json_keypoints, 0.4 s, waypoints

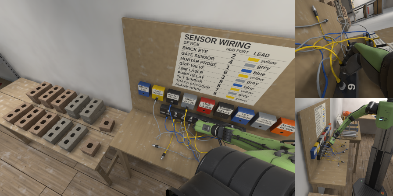R 318 -564 936, 43 -43 -79, 79 61 10, 2, tips 15 35 124, 16 60 125, 7 45 62, -11 44 56. Base. Head -34 46. Camera 117 -46 1674, 58 -39 -72, -56 -83 0
{"arm": {"points": [266.4, -512.5, 1031.8, 309.5, -570.5, 935.3, 327.2, -556.9, 937.6], "thumb": [15.2, 35.3, 123.6], "index": [15.6, 60.4, 124.9], "middle": [6.9, 45.3, 62.3], "ring": [-10.5, 43.7, 56.0]}, "base": [0.0, 0.0, 0.000], "head": [-0.599, 0.800]}

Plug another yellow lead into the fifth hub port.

{"arm": {"points": [265.9, -513.3, 1031.7, 310.4, -569.9, 935.2, 326.1, -557.7, 937.4], "thumb": [15.5, 50.3, 117.7], "index": [17.6, 46.7, 119.9], "middle": [6.8, 45.4, 62.5]}}
